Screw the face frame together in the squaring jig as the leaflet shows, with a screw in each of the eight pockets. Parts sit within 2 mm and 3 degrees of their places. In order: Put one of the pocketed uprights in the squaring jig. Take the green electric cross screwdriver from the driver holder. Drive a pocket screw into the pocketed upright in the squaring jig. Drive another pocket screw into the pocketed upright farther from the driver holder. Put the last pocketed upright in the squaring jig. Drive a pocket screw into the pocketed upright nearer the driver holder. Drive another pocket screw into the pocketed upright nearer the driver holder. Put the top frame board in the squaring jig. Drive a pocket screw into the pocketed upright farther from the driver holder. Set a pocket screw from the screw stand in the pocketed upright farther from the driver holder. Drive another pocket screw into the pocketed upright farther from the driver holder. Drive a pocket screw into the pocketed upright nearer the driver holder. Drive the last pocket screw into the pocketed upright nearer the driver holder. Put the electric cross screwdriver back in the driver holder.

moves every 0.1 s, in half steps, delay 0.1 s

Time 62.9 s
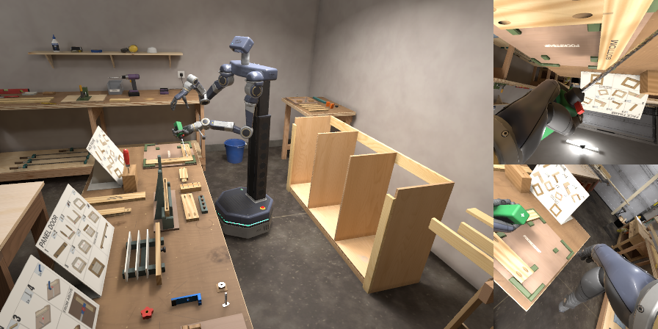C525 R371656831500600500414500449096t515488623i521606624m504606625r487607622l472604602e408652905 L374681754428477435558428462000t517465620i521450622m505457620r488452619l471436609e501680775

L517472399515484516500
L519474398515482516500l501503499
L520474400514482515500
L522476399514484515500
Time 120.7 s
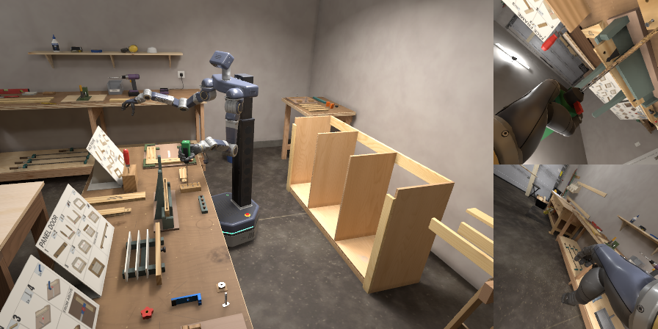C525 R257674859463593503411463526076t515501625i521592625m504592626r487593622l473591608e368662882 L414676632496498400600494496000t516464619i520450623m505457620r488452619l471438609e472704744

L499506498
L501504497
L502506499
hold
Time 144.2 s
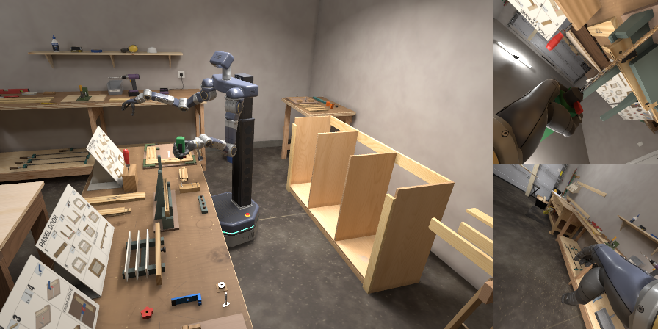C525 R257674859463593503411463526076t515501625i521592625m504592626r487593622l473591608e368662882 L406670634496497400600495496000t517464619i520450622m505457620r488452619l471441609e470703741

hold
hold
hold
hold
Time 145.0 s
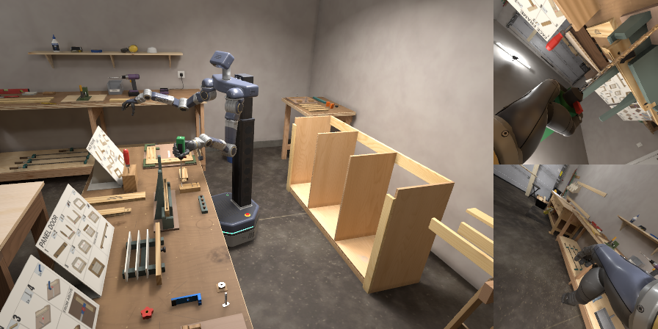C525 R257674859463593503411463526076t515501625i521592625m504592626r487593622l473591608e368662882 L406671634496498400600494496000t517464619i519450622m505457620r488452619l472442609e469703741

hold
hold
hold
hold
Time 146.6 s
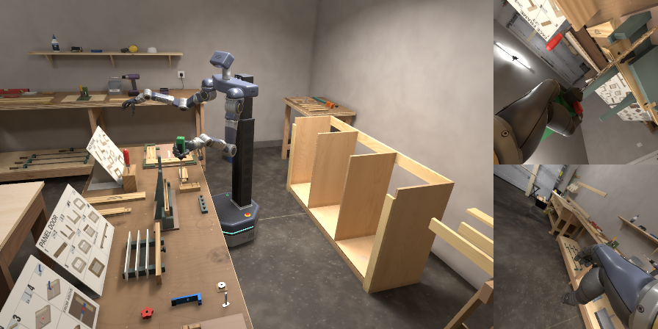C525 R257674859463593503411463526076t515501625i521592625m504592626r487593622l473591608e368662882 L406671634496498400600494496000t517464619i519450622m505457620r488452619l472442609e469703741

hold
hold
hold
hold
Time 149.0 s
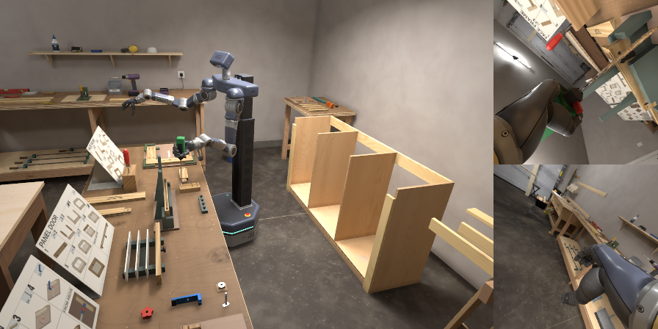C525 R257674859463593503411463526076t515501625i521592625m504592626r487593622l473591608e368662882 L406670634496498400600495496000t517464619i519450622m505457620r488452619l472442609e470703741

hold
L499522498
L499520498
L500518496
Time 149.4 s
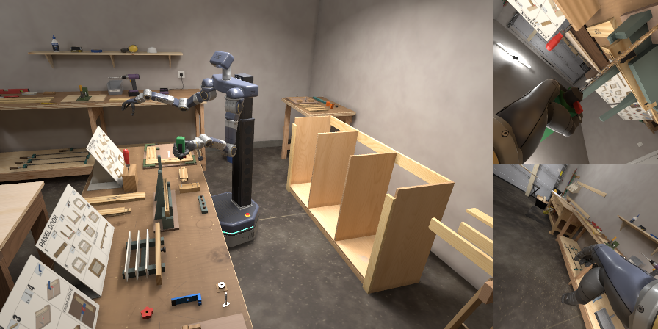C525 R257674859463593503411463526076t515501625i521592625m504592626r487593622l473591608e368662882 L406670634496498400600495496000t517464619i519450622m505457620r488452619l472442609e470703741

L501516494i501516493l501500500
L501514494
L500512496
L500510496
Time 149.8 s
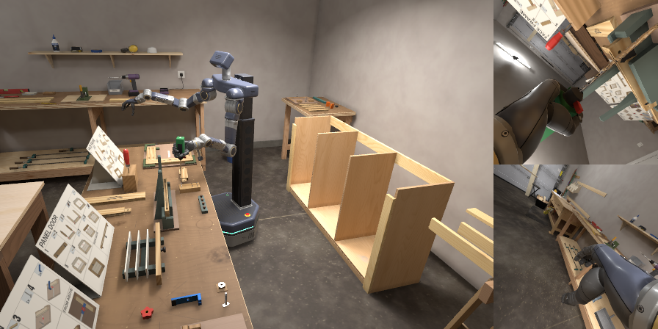C525 R257674859463593503411463526076t515501625i521592625m504592626r487593622l473591608e368662882 L406670633496498400600494496000t517464619i520450622m505457620r488452619l472442609e469703740

L501508494
hold
hold
hold
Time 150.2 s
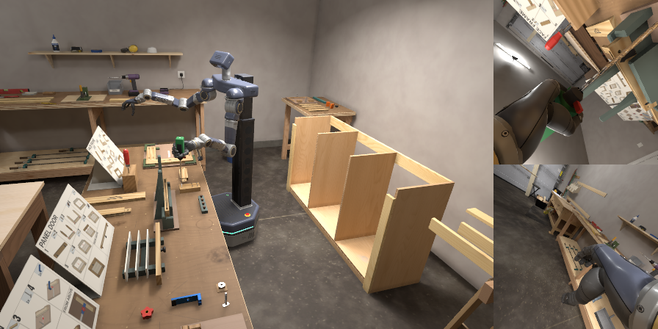C525 R257674859463593503411463526076t515501625i521592625m504592626r487593622l473591608e368662882 L406670632496498400600494496000t518464619i520450622m505457620r488452619l472441609e469703740

hold
L502508499
hold
hold
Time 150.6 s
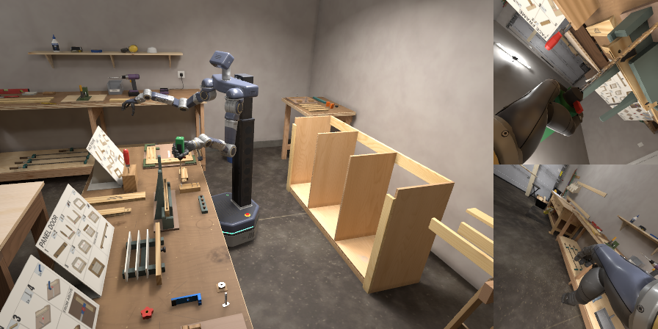C525 R257674859463593503411463526076t515501625i521592625m504592626r487593622l473591608e368662882 L406670632496497400600494496000t518464619i520450622m505457620r488452619l472441609e469703740

hold
hold
L503508498
hold
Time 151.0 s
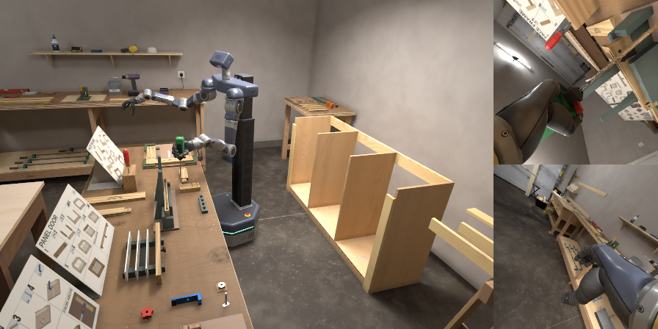C525 R257674859463593503411463526076t515501625i521592625m504592626r487593622l473591608e368662882 L406670632496497400600494496000t518464619i520450622m505457620r488452619l472441609e469703740

hold
hold
hold
hold
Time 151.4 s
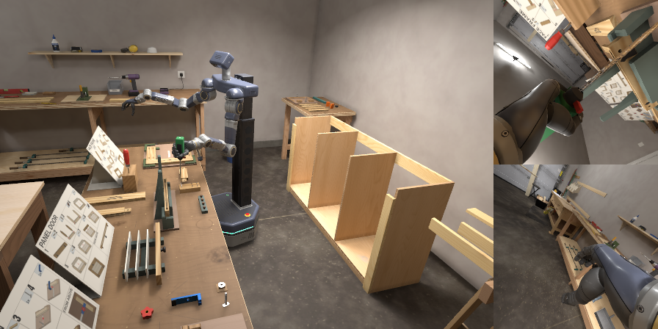C525 R257674859463593503411463526076t515501625i521592625m504592626r487593622l473591608e368662882 L406670632496497400600494496000t518464619i520450622m505457620r488452619l472441609e469703740

hold
hold
hold
hold
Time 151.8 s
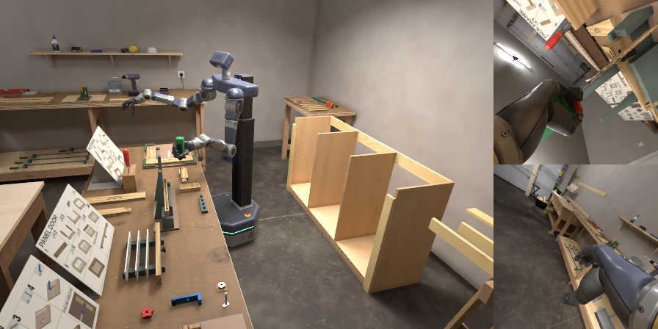C525 R257674859463593503411463526076t515501625i521592625m504592626r487593622l473591608e368662882 L406670632496497400600494496000t518464619i520450622m505457620r488452619l472441609e469703740

hold
hold
hold
hold
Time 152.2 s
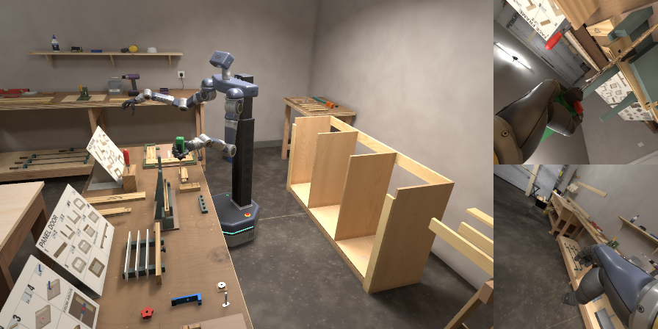C525 R257674859463593503411463526076t515501625i521592625m504592626r487593622l473591608e368662882 L406670632496497400600494496000t518464619i520450622m505457620r488452619l472441609e469703740

hold
hold
hold
hold
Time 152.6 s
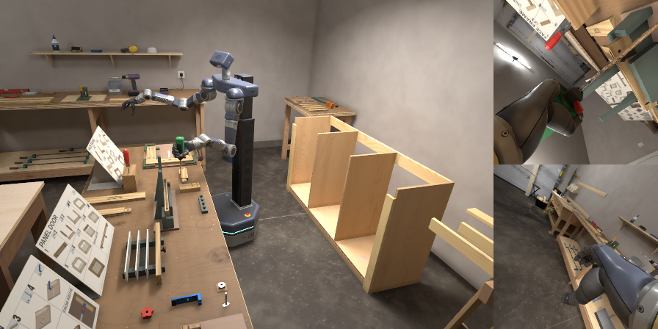C525 R257674859463593503411463526076t515501625i521592625m504592626r487593622l473591608e368662882 L406670632496497400600494496000t518464619i520450622m505457620r488452619l472441609e469703740

L502506499t501476490l502501500
L502504499
hold
L503502498
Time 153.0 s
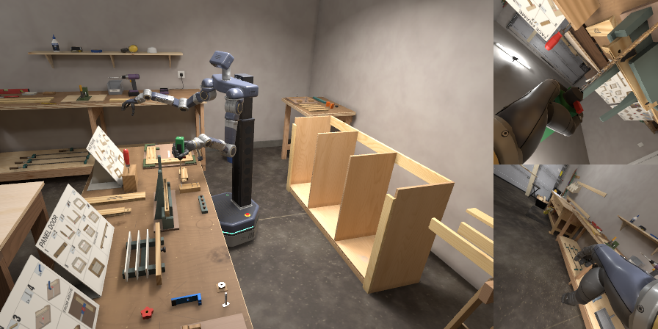C525 R257674859463593503411463526076t515501625i521592625m504592626r487593622l473591608e368662882 L406670632496497400600494496000t518464619i520450622m505457620r488452619l474441609e469703740

L503500498
hold
L502498499
hold
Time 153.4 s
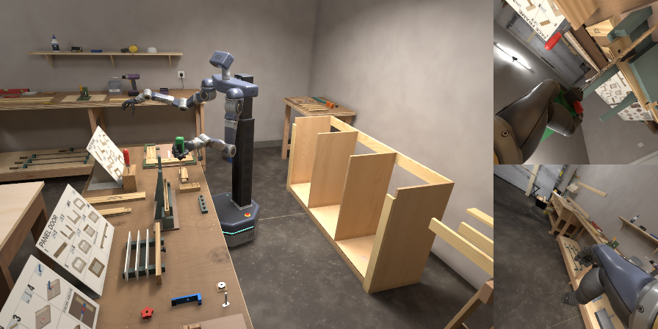C525 R257674859463593503411463526076t515501625i521592625m504592626r487593622l473591608e368662882 L406670632496497400600494496000t518464619i520450622m505457620r488452619l474441609e469703739

hold
hold
hold
L504498500
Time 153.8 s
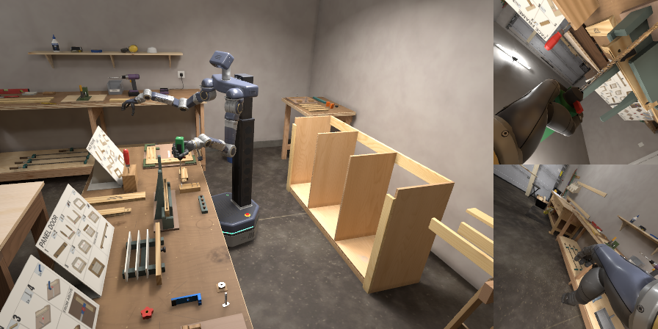C525 R257674859463593503411463526076t515501625i521592625m504592626r487593622l473591608e368662882 L405670632496497400600493496000t518464619i520450622m505457620r488452619l474441609e469703739

L506500498
L505500497i499517492l500501500
L507500496
L507500496
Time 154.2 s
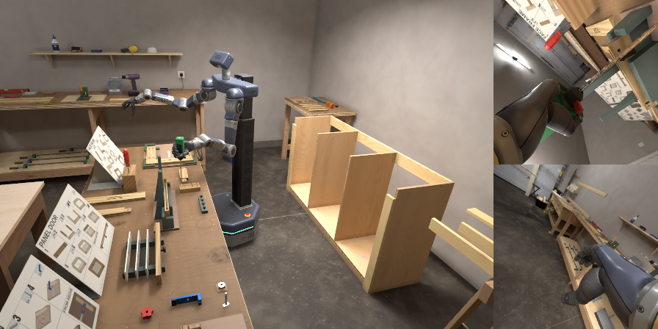C525 R257674859463593503411463526076t515501625i521592625m504592626r487593622l473591608e368662882 L406670632496497400600494496000t518464619i521450622m505457620r488452619l473441609e469703739

L507502496
L505500497
hold
L502496499
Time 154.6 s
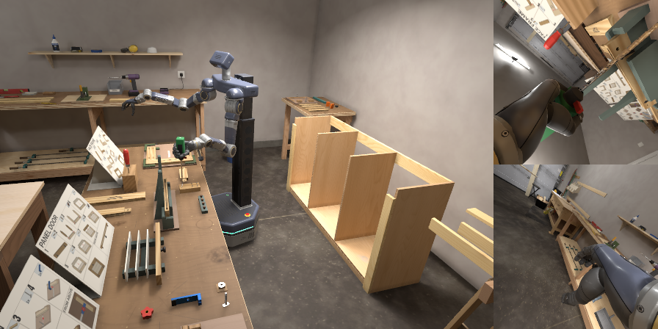C525 R257674859463593503411463526076t515501625i521592625m504592626r487593622l473591608e368662882 L407670631496497400600493496000t518464619i522450622m505457620r488452619l473441609e469703739

L503494501
L503488501
L503480501
L503474501
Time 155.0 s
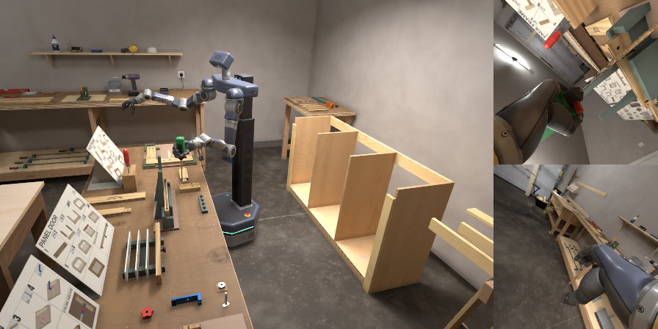C525 R257674859463593503411463526076t515501625i521592625m504592626r487593622l473591608e368662882 L407669631496497400600493496000t518464619i522450622m505457620r488452619l473441609e469703739

L503476501
L503482501
L503488501
L503492501
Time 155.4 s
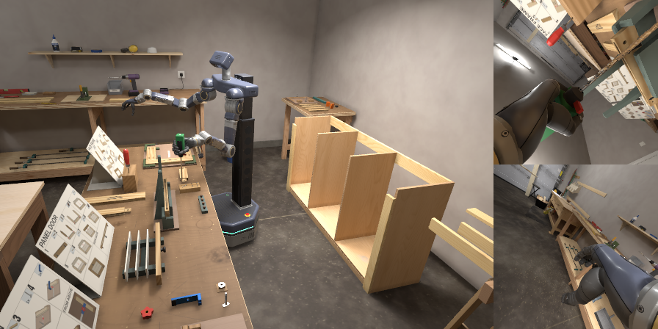C525 R257674859463593503411463526076t515501625i521592625m504592626r487593622l473591608e368662882 L407665631496497400600493496000t518464619i522450622m505457620r488452619l473441609e468702737

hold
hold
hold
L509498506
L518500514
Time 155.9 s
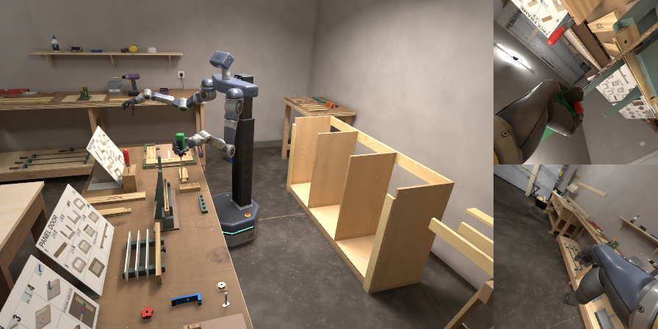C525 R257674859463593503411463526076t515501625i521592625m504592626r487593622l473591608e368662882 L407664631496497400600493496000t518464619i522450622m505457620r488452619l473441609e467702737

L531500527500500500500
L543502539r500501500l501502499
L550502546497500499500
L551502548
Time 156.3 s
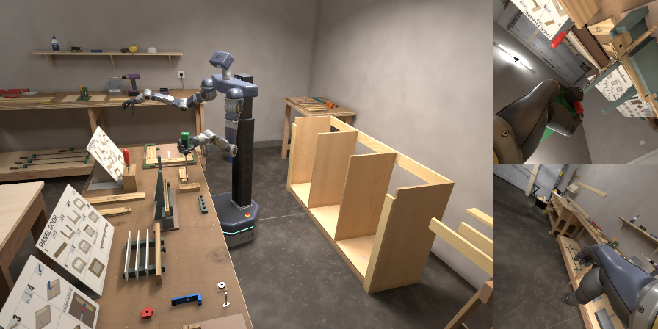C525 R257674859463593503411463526076t515501625i521592625m504592626r487593622l473591608e368662882 L414665638495496400600493496000t518464619i522450622m505457620r488453619l474441609e471704743

L546506542
L540510534500500500500t501476490i498517492l501500500
L527516521
L515522509500500500500
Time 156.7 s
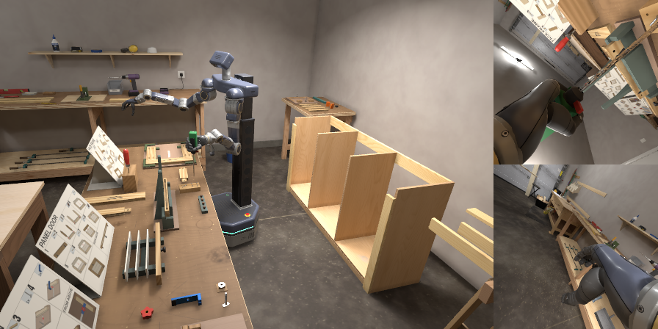C525 R257674859463593503411463526076t515501625i521592625m504592626r487593622l473591608e368662882 L423666647495494400600493495000t518464619i521450622m505457620r488453619l474441608e478705754

L508524502
L504524500r500501500l500499500
L504518500
L503510501
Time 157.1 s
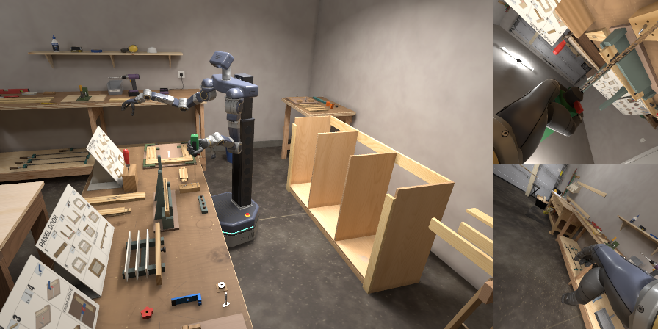C525 R257674859463593503411463526076t515501625i521592625m504592626r487593622l473591608e368662882 L424672648495494400600493496000t518464619i520450622m505457620r488453619l474440608e480705759

hold
hold
hold
L505500497
L508502495502500499500
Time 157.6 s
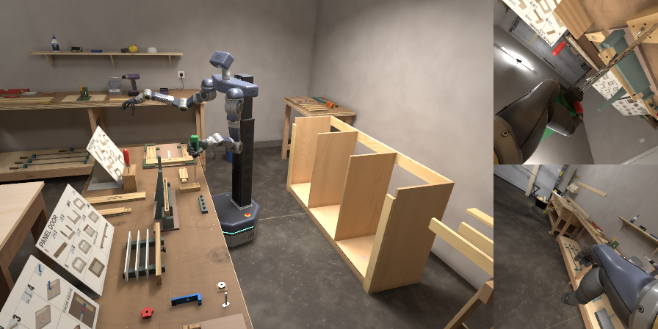C525 R257674859463593503411463526076t515501625i521592625m504592626r487593622l473591608e368662882 L424673648495494400600493495000t518464619i520450622m505457620r488454619l474440608e480705760

L511504491
L511506488
L511506488503500498500
L511504491
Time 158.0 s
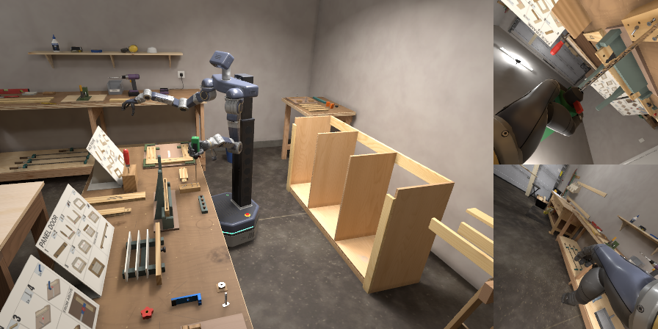C525 R257674859463593503411463526076t515501625i521592625m504592626r487593622l473591608e368662882 L425674646495495400600492495000t518464619i520450622m505457620r488454619l474440608e480705759

L507502493
L504502495
L501504497
L500506496
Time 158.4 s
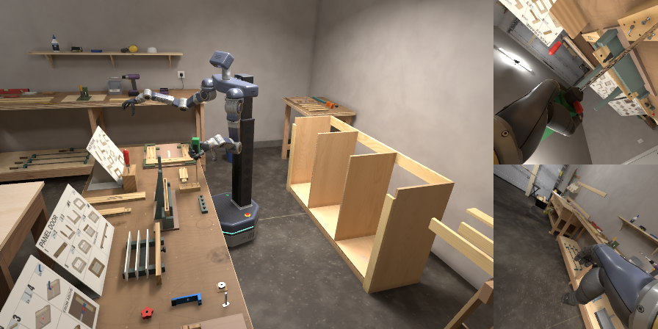C525 R257674859463593503411463526076t515501625i521592625m504592626r487593622l473591608e368662882 L426675644495495400600491495000t518464619i520450622m505457620r488454619l474440608e479705758

L498504497
L498506497
L501508497
L503510498
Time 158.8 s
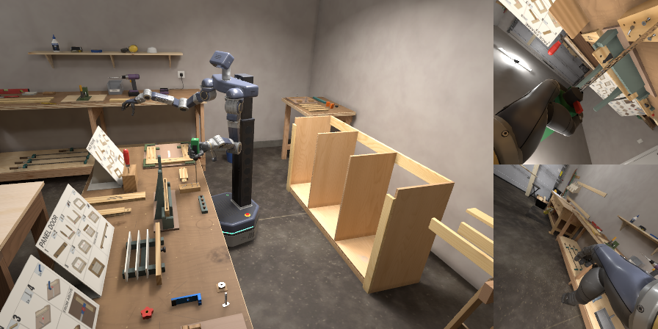C525 R257674859463593503411463526076t515501625i521592625m504592626r487593622l473591608e368662882 L425675644495496400600491495000t518464619i520450622m505457620r488454619l474440609e479705757

hold
hold
L502504499t503476490r500501500l499500500
L502502499
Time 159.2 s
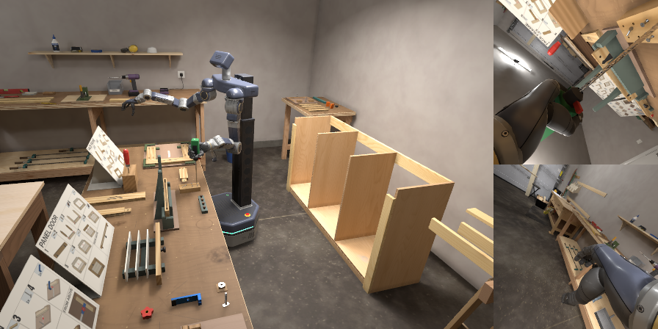C525 R257674859463593503411463526076t515501625i521592625m504592626r487593622l473591608e368662882 L425676644495496400600491495000t518464619i520450622m505457620r488454619l473439609e479705757

L502496499
L502490499r500501500l501502500
L503482501
L504474502
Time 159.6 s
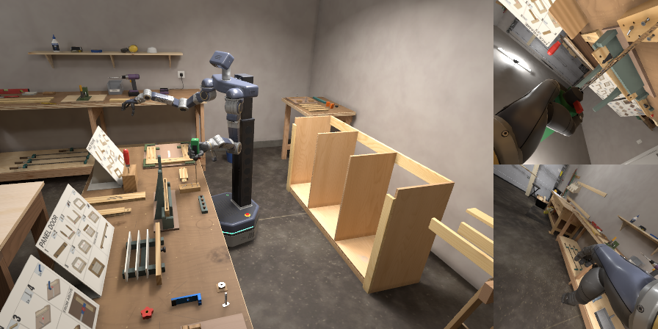C525 R257674859463593503411463526076t515501625i521592625m504592626r487593622l473591608e368662882 L425675643495496400599491495000t518464619i520450622m505457620r488455620l473440609e479705757

L504468502
L503464501
L502462499
L503462498
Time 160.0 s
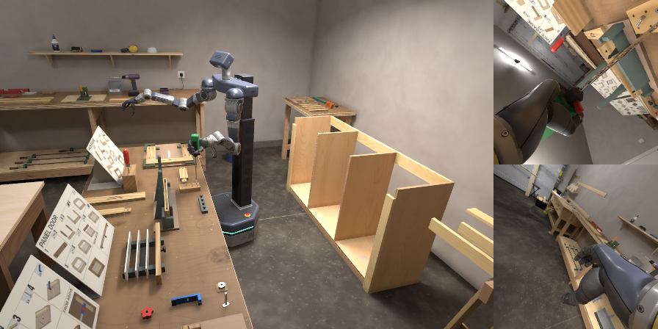C525 R257674859463593503411463526076t515501625i521592625m504592626r487593622l473591608e368662882 L425668644495495400600491495000t518464619i520450622m505457620r488455620l473440609e478705754

L504472500
L503482501
Lt501476491
L503496501
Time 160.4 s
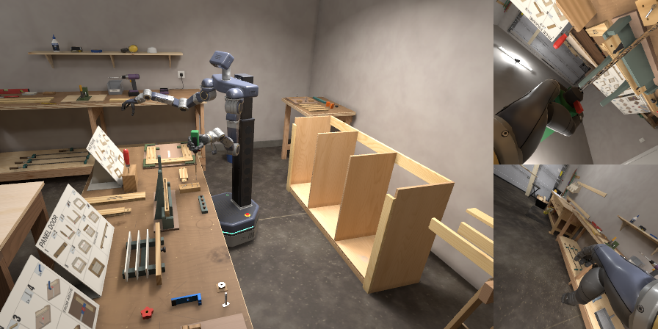C525 R257674859463593503411463526076t515501625i521592625m504592626r487593622l473591608e368662882 L425663643495495400600491496000t518464619i520450622m505457620r488455620l473440609e476705751

hold
hold
L492498510499502498500
L477500524498506497500
L457500544493508493500
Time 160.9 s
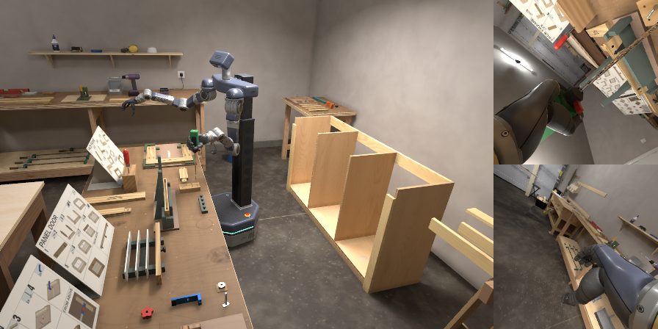C525 R257674859463593503411463526076t515501625i521592625m504592626r487593622l473591608e368662882 L423663645494494400599490494000t518464620i520450622m505457620r488455620l473440609e476705751

L440500559491512489500
L432500569490514488500
L430502573489514486500
L428504574487514487500
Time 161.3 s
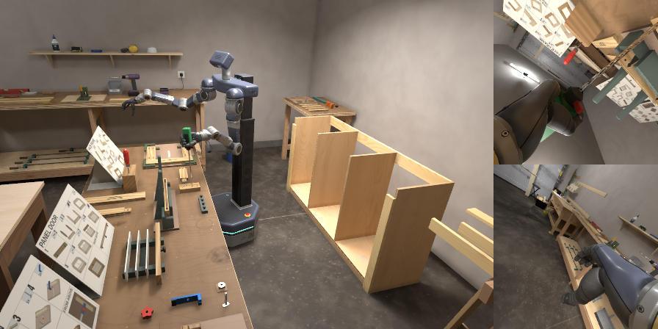C525 R257674859463593503411463526076t515501625i521592625m504592626r487593622l473591608e368662882 L409663658484488402597481487000t518464620i520450622m505457620r488455620l473440609e479705755

L428504574487516487500
L429506575489516486500
L431508574490514488500
L431508574490514488500
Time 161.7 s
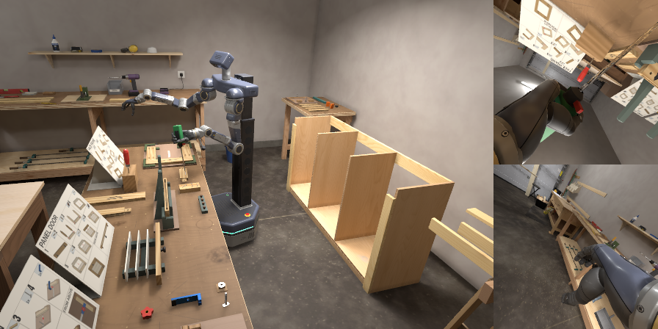C525 R257674859463593503411463526076t515501625i521592625m504592626r487593622l473591608e368662882 L393665675472481406593469479000t518464620i520450622m505457620r488455620l473440609e481705757

L432508576489516486500
L435510577489516486500t500476490r500501499
L436512575489516486500
L436514575489516486500
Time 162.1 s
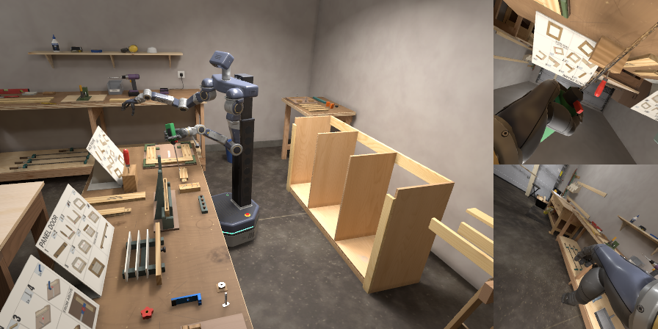C525 R257674859463593503411463526076t515501625i521592625m504592626r487593622l473591608e368662882 L376667692459476412586458472000t518464619i520450622m505457620r488455619l473440609e480705754

L435514577489514486500r501502499
L436516578489514486500
L439516579489516486500
L440516578489516486500r500500501
